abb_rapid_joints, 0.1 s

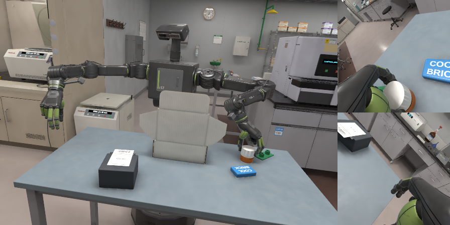R joints 90 47 -84 63 96 -59 -15, 644 -315 982, 0 0 -100, 88 48 0, 68, tips 15 5 124, 24 89 125, 6 88 125, -10 40 66, -22 39 60. L joints 57 86 -69 121 48 -97 116, 363 486 899, 1 0 -100, -17 -99 -1, 51, tips 15 -11 125, 24 -78 125, 6 -77 125, -10 -42 56, -22 -42 50. Torso joints 397. Base. Camera 1304 384 1342, -91 -28 -31, -32 95 7
T_ROB_R: MoveAbsJ [89.7,46.8,-84.5,62.6,96.2,-58.7,-15.0], vmax, fine, tool0;
T_ROB_R: g_MoveTo 68.4;
T_ROB_R: Set_thumb [14.8,5.1,124.4];
T_ROB_R: Set_index [24.2,88.6,125.3];
T_ROB_R: Set_middle [5.9,88.3,125.4];
T_ROB_R: Set_ring [-9.9,39.9,66.0];
T_ROB_R: Set_little [-21.6,39.2,59.7];
T_ROB_L: MoveAbsJ [57.4,86.2,-68.7,120.8,48.5,-97.1,115.6], vmax, fine, tool0;
T_ROB_L: g_MoveTo 51.1;
T_ROB_L: Set_thumb [14.9,-11.3,124.5];
T_ROB_L: Set_index [23.9,-77.5,125.3];
T_ROB_L: Set_middle [6.2,-77.3,125.1];
T_ROB_L: Set_ring [-10.4,-42.3,56.0];
T_ROB_L: Set_little [-22.0,-41.9,50.5];
Set_torso [397.2];
Set_base [0.0,0.0,0.0];

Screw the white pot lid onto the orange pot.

T_ROB_R: MoveAbsJ [89.7,46.7,-84.5,62.5,96.2,-58.7,-15.0], vmax, fine, tool0;
T_ROB_R: g_MoveTo 68.9;
T_ROB_R: Set_thumb [14.8,5.2,124.4];
T_ROB_R: Set_index [24.2,88.8,125.3];
T_ROB_R: Set_middle [5.9,89.0,125.4];
T_ROB_R: Set_ring [-9.9,39.8,66.0];
T_ROB_R: Set_little [-21.4,39.3,59.7];
T_ROB_L: MoveAbsJ [56.2,88.6,-69.4,122.0,47.1,-91.0,110.8], vmax, fine, tool0;
T_ROB_L: g_MoveTo 35.3;
T_ROB_L: Set_thumb [18.9,-48.9,115.5];
T_ROB_L: Set_index [21.9,-59.5,121.8];
T_ROB_L: Set_middle [5.7,-60.7,120.5];
T_ROB_L: Set_ring [-10.4,-42.3,57.0];
T_ROB_L: Set_little [-21.0,-41.9,51.5];
